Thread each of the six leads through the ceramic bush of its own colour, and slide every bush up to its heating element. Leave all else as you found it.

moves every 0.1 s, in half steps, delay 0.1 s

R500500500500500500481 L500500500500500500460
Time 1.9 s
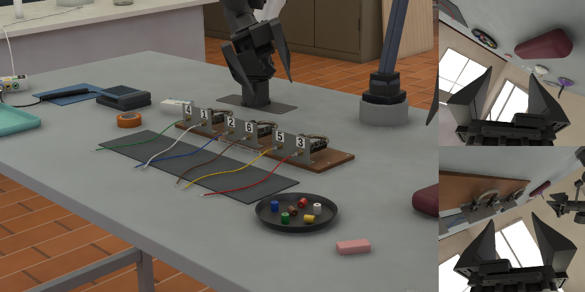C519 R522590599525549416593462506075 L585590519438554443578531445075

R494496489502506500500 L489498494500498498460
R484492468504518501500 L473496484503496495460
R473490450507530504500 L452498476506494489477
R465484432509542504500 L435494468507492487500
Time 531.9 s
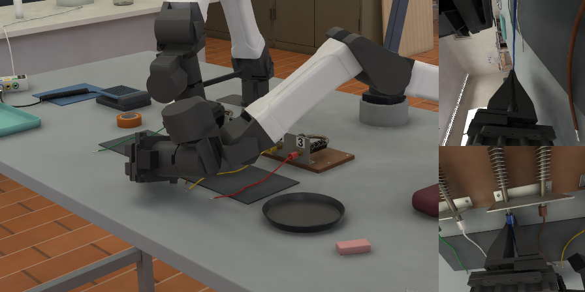C519 R495616581510599509567500425006 L458604553420513558492594468001

R515486497
hold
hold
hold
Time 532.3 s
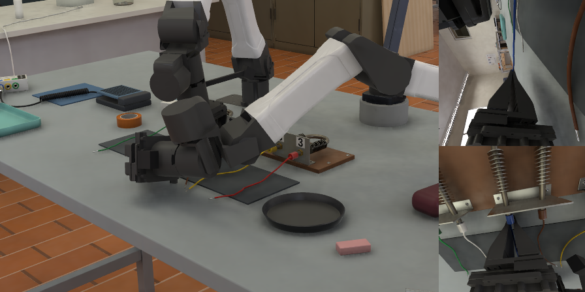C519 R496616581509599507567499425006 L458604553420513558492594468001

hold
hold
hold
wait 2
R499460484486504499538 L500524502501502496500
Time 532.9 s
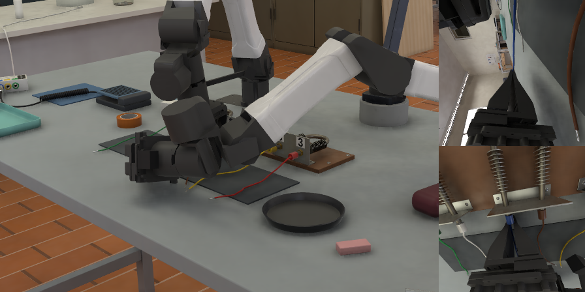C519 R496616581509599507567499425006 L458604553420513558492594468001

R484440470477508503500 L504524511499506496500
R467436461464508507500 L503522515498510498500
R455444452453510511500 L500520518496510497500
R443452448444512513500 L498518520496512499500
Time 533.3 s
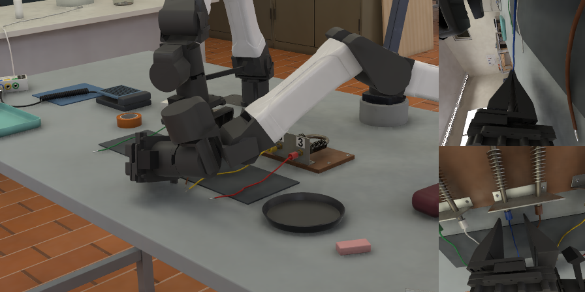C519 R493611578507600499565495424044 L458603554421513560491594468001

R437466447440512514500 L496520522496512499500
R439476449442510515500 L497524524496512499500
R439478441442510515500 L497530524496512497500
R438472432440512516500 L500532522
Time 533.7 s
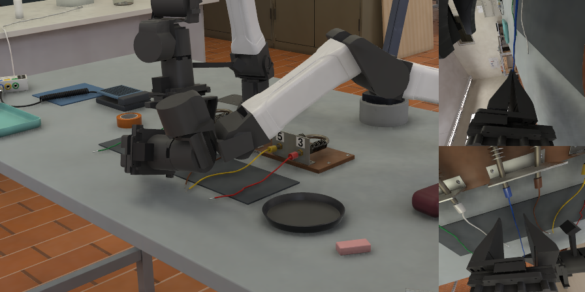C519 R485608574499597477559482422044 L457601556423512563487593466001

R437466430438514516500 L500532520499510496500
R437464430435514518500 L502532519
R439470430436514516500
R447502428444512513500
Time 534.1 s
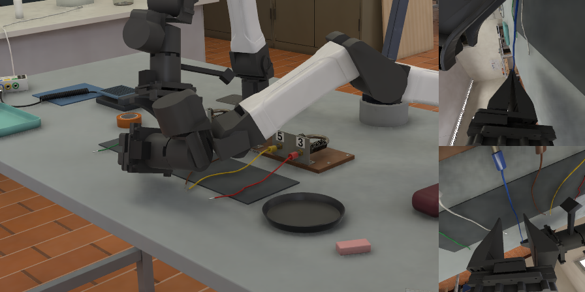C519 R476607569490589456556468423044 L457601557424512564486593466001

R460532427455510509500
R474534438
R483528452
hold
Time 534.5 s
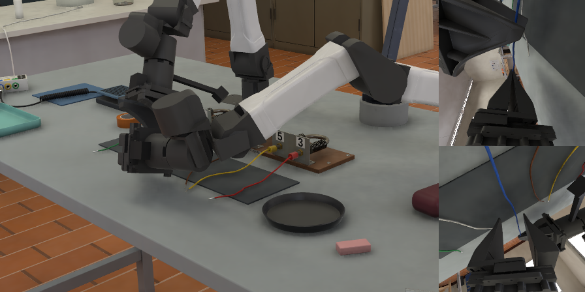C519 R471610561484581443555459427044 L457601557424512564486593466001

L503530515
hold
R503514495
hold
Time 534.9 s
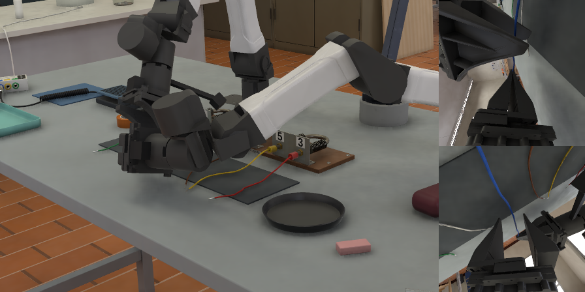C519 R470610559483578440555458428044 L457601557424512564486593466001

hold
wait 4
R506518499499500494460
R506518499499500494460
R506518501499500494465
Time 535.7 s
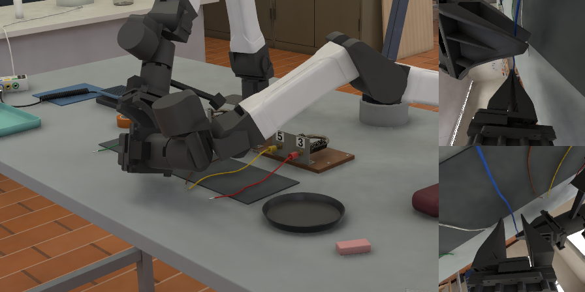C519 R470609559483578440555457428013 L457601557424512564486593466001

hold
R504518501
hold
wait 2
R504518501 L501528515499506496521
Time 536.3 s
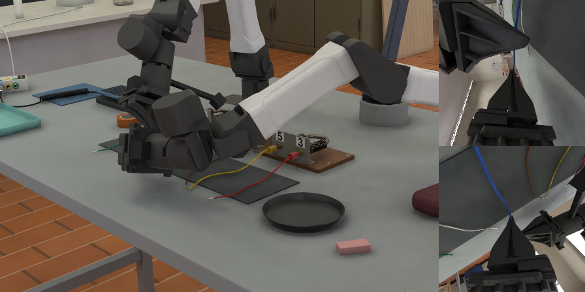C519 R470609559483578440555457429000 L457601557424512564486593466001

R504516501
L501526515498506498500
R502516502503502496500 L506522511499504496538
R490514508513502496500 L528496491495502495500
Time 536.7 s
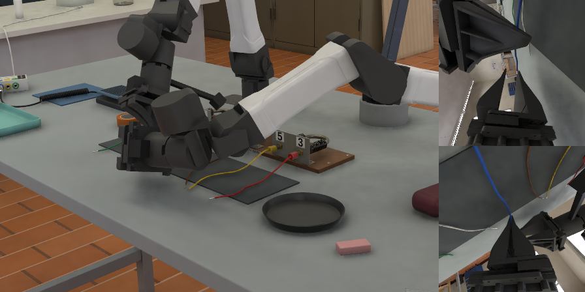C519 R470609559483578440555457429000 L457600557424512564485593465044

R480512516527502499500 L551466471489498492500
R479514522541502498500 L572454455476492487500
R483512525552502496500 L584444446465488483500
R488518528558504495500 L584444437454484485500
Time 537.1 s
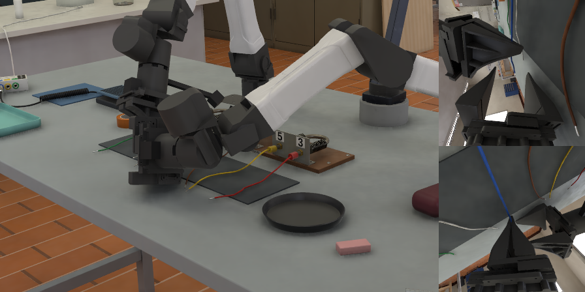C519 R470610560485583447554462425000 L463602555425520563492592462060

R491522527562506496500 L584456437447482481500
R491526527564508499500 L591478445446484477500
R492526527564508499500 L600504451445486470500
R493522525559510500500 L607520454446486465500
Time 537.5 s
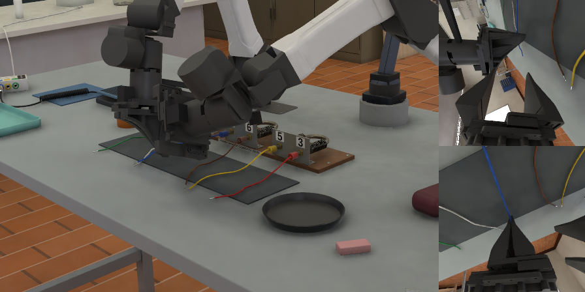C519 R470613561490596473553482417000 L475593547423538551501581441060

R493518525551508500520 L612524451446486463500
R491514523538508502500 L612518449446488465500
L609504446446492467500
L597486444445498469500
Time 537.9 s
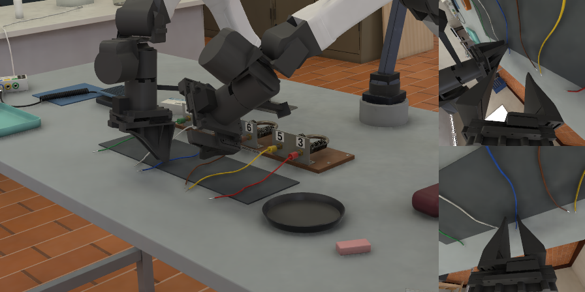C519 R468614562489599489551496414020 L488596543428559536515565425060

R504506521 L586476446447506469500
R500490510508502502500 L585486452450514463500
R500470502502502502500 L584496456455520458500
R502450500502498498500 L587508463458522455500
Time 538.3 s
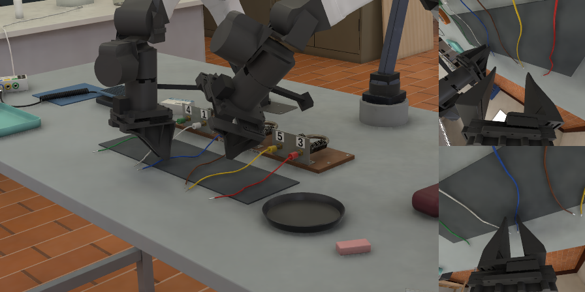C519 R469613564490599493550499413020 L497595537438575525520545413060

R508434510506492493500 L594526468459524449500
R518432551509484484500 L602536470460524445500
R530450602517476475500 L604538468460524443500
R548472646525470468500 L600534467460526445500
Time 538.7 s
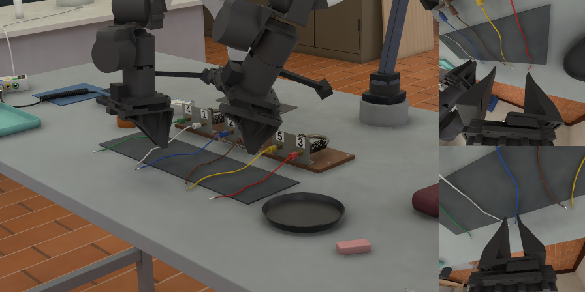C519 R468607564491599493552499415020 L506595533452586516518528406060

R552482666525470466504 L594526468460526447500
R550488649520470469500 L583510472462524456500
R543492619513472474500 L570496475465522462500
R534492576 L553492482
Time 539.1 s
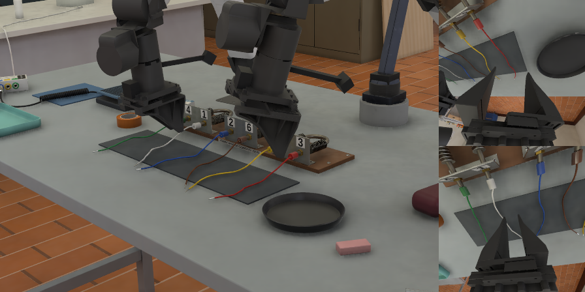C519 R475607588506599508562502422024 L518597529472596503512507401060

R522490543500484488500
R512486521
hold
hold
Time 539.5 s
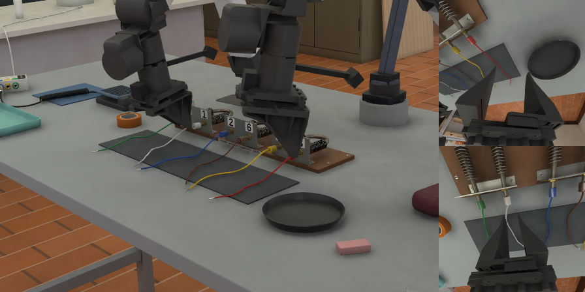C519 R477608592510599510567501426024 L522597528479598499509501400060

hold
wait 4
R504504509492500500500
R504522511489500504500
R504530509487500505500
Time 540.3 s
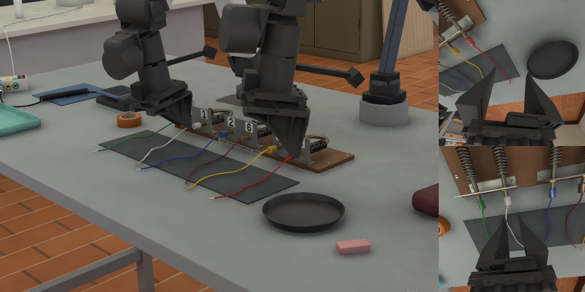C519 R478608593510599510567500426024 L522597528479598498509500400060

R500528500486500507484
R494516489
R491504484484502507500
hold
